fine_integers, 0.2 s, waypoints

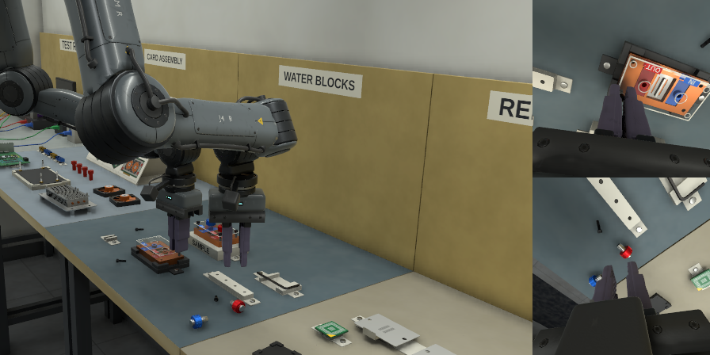R 292 -270 101, 0 0 -100, 86 -51 0, 18. L 309 -39 49, 0 0 -100, -15 99 0, 8. Base. Camera -278 -1084 505, 59 76 -25, 79 -61 3
29241,-26973,10133,-27262,-15583,63,1753,30876,-3898,4851,2428,-31280,-54,751,0,0,0

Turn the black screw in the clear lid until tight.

29244,-26961,10134,-27264,-15584,59,1753,30890,-3931,4926,5416,-30920,-39,19,-2,-24,3
